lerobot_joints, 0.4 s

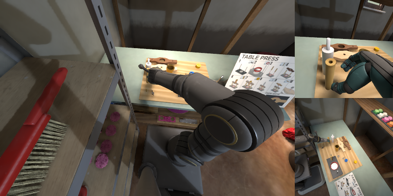R joints -70 -1 -36 126 -65 27 134, 466 200 921, 32 45 -83, 81 -59 0, 42, tips 13 12 105, 17 66 105, 3 67 106. Torso joints 436. Base. Camera 6 167 1393, 51 6 -86, 12 -99 0
{"j1.pos": -69.9, "j2.pos": -1.1, "j3.pos": -36.1, "j4.pos": 125.5, "j5.pos": -65.3, "j6.pos": 27.4, "j7.pos": 133.8, "grip.pos": 52, "thumb_x.pos": 13.0, "thumb_y.pos": 12.0, "thumb_z.pos": 104.6, "index_x.pos": 17.4, "index_y.pos": 66.4, "index_z.pos": 105.3, "middle_x.pos": 2.9, "middle_y.pos": 66.8, "middle_z.pos": 105.5, "t1.pos": 436.4, "forward.pos": 0.0, "left.pos": 0.0, "turn_left.pos": 0.0}

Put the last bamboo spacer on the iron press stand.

{"j1.pos": -69.1, "j2.pos": 5.4, "j3.pos": -36.6, "j4.pos": 123.4, "j5.pos": -67.3, "j6.pos": 22.8, "j7.pos": 138.7, "grip.pos": 52, "thumb_x.pos": 13.1, "thumb_y.pos": 11.9, "thumb_z.pos": 104.6, "index_x.pos": 17.4, "index_y.pos": 66.6, "index_z.pos": 105.4, "middle_x.pos": 3.0, "middle_y.pos": 66.9, "middle_z.pos": 105.5, "t1.pos": 436.4, "forward.pos": -0.1, "left.pos": 0.1, "turn_left.pos": 0.0}
